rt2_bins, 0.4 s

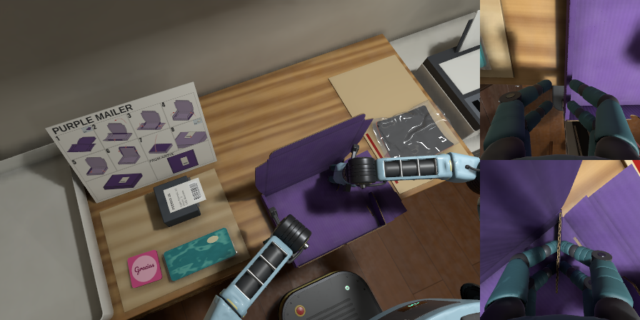R 513 -109 22, 22 -15 -96, -59 -81 -1, 0, tips 19 -6 127, 19 6 127, -19 4 130, -19 -8 130. L 386 170 71, 1 -3 -100, 2 -100 3, 25, tips 19 21 131, 19 -20 130, -19 -20 131, -19 19 131. Base. Camera 321 331 1030, 35 -14 -93, -39 -92 0

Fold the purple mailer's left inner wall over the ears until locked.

0 128 128 128 128 128 128 255 128 128 128 128 128 128 128 128 128 128 128 128 159 63 130 59 124 176 241 128 125 127 128 131 128 128 132 128 128 125 127 128 128 128
